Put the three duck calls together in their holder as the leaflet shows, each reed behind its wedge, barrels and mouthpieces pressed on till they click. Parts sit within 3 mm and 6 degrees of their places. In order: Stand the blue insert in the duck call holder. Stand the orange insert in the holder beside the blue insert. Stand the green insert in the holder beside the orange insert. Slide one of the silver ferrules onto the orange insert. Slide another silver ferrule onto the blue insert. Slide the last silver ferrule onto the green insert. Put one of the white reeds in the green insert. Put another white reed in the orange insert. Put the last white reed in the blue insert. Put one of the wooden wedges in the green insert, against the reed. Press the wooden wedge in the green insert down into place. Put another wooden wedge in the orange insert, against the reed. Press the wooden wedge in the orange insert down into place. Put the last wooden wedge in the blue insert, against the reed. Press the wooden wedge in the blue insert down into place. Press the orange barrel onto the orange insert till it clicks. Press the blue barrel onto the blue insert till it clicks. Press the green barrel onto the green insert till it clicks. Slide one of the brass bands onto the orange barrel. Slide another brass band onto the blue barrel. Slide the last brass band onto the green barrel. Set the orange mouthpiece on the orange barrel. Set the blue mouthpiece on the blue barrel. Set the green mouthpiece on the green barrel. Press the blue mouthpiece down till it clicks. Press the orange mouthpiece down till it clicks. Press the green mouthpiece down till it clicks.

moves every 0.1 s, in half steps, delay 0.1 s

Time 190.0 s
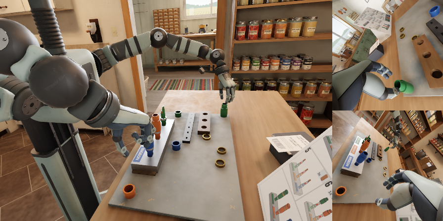C527 R478564326501600502575498567034t513516605i520562605m505562605r492534556e395517291 L560591444501600500466500594033t513484605i520438606m505438605r492466556e487523478

hold
hold
R498498503
hold
hold
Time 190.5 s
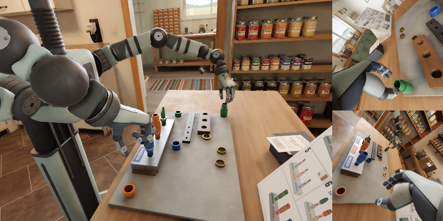C527 R478564327501600502575498567034t513516605i520562605m505562605r492534556e395516291 L560591444501600500466500594033t513484605i520438606m505438605r492466556e487523478

hold
R496500502 L495518504500502500500
L496538507
L499542506
R499498502 L498532503
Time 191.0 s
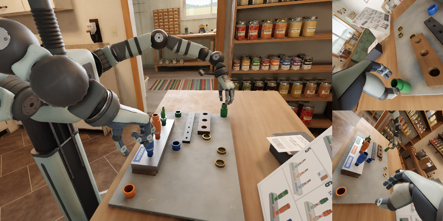C527 R478564327501600502575498567034t513516605i520562605m505562605r492534556e395517291 L560595444501600500467500594033t513484605i520438606m505438605r492466556e487526478

L496518502
L496506502500500500500
L497498501
hold
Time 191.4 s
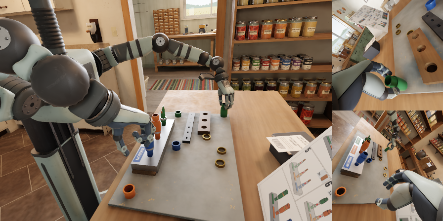C527 R478564327501600502575498567034t513516605i520562605m505562605r492534556e395516291 L560600445501600500467500594033t513484605i520438606m505438605r492466556e488529478

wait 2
Lt500496500i500504500m500503500
Lt500494500i500506500m500504500
Li500506500m500504500
Lt500495500i500506500m500504500
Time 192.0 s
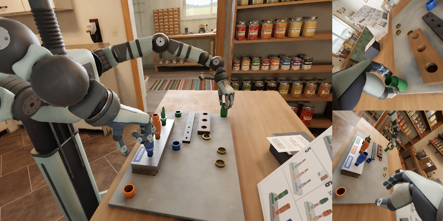C527 R478564327501600502575498567034t513516605i520562605m505562605r492534556e395516291 L560599445501600500467500594030t513482605i520440606m505439605r492466556e488529478

Lt500495500m500504500
Lt500499500i500502500m500504501
Lt500497499i500503499m500501500
Lt501493498i499505499m500502499r500500498
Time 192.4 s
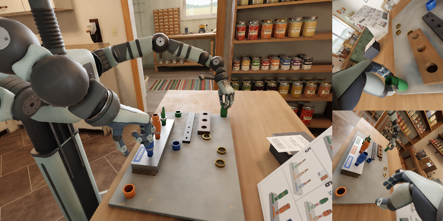C527 R478564327501600502575498567034t513516605i520562605m505562605r492534556e395516291 L560599445501600500467500594021t513477605i520445606m505444606r492466556e488529478

Li499504499m500501499
Lt501492498i499504499m500503499r500500497
Li500505499
Lr500500498
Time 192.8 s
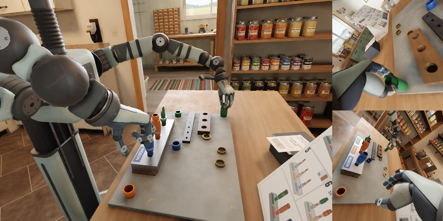C527 R478564327501600502575498567034t513516605i520562605m505562605r492534556e395516291 L560599445501600500467500594019t513477605i520446606m505444605r492466554e488529478

Lr500500498
Lr500500498
Lr500500498
L497488501t501492498
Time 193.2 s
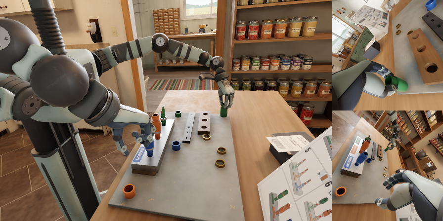C527 R478564327501600502575498567034t513516605i520562605m505562605r492534556e395516291 L560599445501600500467500594019t513477604i521446606m505444605r492466551e488529478

L496466500r499499498
L491438499500502500500
L483412497500506500500i499506498m500504498
L470400491500510500500r500499499
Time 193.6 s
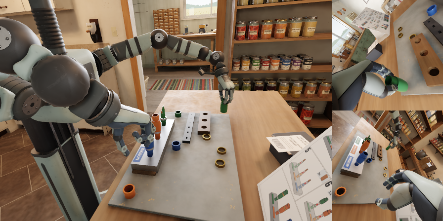C527 R478564327501600502575498567034t513516605i520562605m505562605r492534556e395516291 L560591445501600500468500595019t513476604i521446606m505444605r491465549e487524478

L454398486500512500500
L437412481500514500500t501491498
L421424476502516501500t501490498
L410442471502518501500
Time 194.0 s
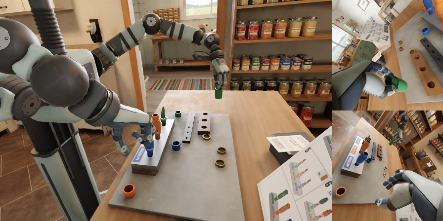C527 R478564327501600502575498567034t513516605i520562605m505562605r492534556e395516291 L552573442501600500475500597019t513477604i521447605m506445605r491464548e480508479

L402460469499518502500r500499499
L398476468499518502500
L393486468500518500500
L393494468500518500500e448448489
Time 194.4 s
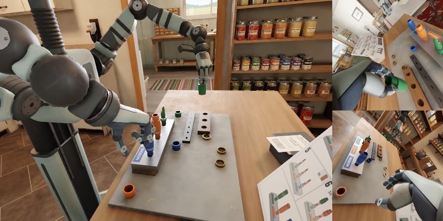C527 R478564327501600502575498567034t513516605i520562605m505562605r492534556e395516291 L529564434501600500489500599019t513477605i521447605m506445605r491463547e468491477

Re505504499 L391498467501516503500e450456491
L394500466501516503500
L394502466500514500500
L401504470500512500500
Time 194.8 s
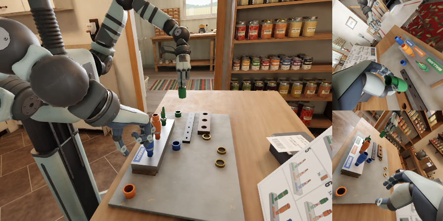C527 R478564327501600502575498567034t513516605i520562605m505562605r492534556e395517291 L507564427500600501501499600019t513477605i521447605m506445605r491463547e457481475

L411506474
L430510481
L450514486
L472512492
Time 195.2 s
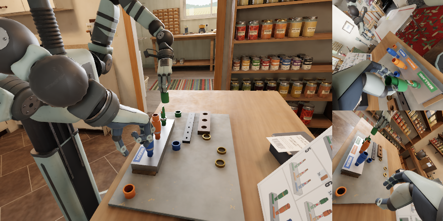C527 R478564327501600502575498567034t513516605i520562605m505562605r492534556e395517291 L490566422501600501505499600019t513477605i521447605m506445605r491463547e447475471

L487506499
hold
hold
hold
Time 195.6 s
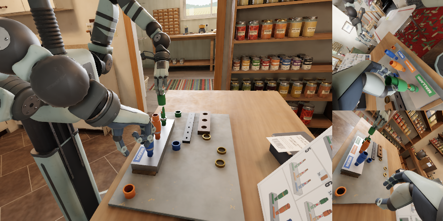C527 R478564327501600502575498567034t513516605i520562605m505562605r492534556e395517291 L488567421500600501505499600019t513477605i521447605m506445605r491463547e446474470

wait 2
L501500503
hold
Lt502490497i498506498m500503499
hold
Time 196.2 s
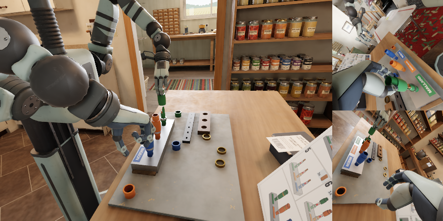C527 R478564327501600502575498567034t513516605i520562605m505562605r492534556e395517291 L488567421500600501505499600019t513477605i521447605m506445605r491463547e446475470

hold
L499502502498502503500
L498504499
L500506500498500503500
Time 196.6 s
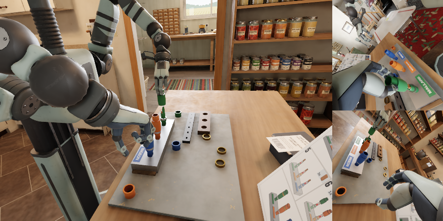C527 R478564327501600502575498567034t513516605i520562605m505562605r492534556e395517291 L488568421499600500506500600019t513477604i520446605m506445605r491463547e447475470

L499508502
L498512503
L496518502
L497522501
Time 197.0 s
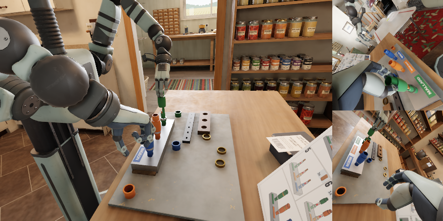C527 R478564327501600502575498567034t513516605i520562605m505562605r492534556e395517291 L488570420498600499505501600019t513477604i520446605m506445605r491463547e449476470

L499524502
L499524502
L498522503
L498518503
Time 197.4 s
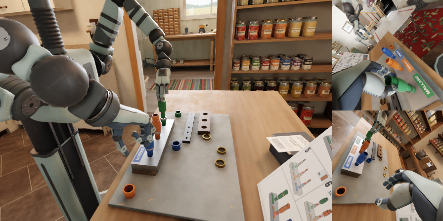C527 R478564327501600502575498567034t513516605i520562605m505562605r492534556e395517291 L488574420498600499505501600019t513477604i520446605m506445605r491463547e452478469

L498514503
L499514502
L499514502
hold
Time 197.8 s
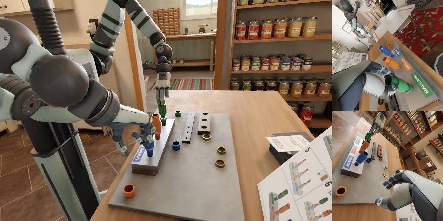C527 R478564327501600502575498567034t513516605i520562605m505562605r492534556e395517291 L488579420498600500505501600019t513477604i520446605m506445605r491463547e455479468

hold
hold
L498506503t501486496i499508498m499505498
L498510503t502482495i499510497m499507498
L498512503
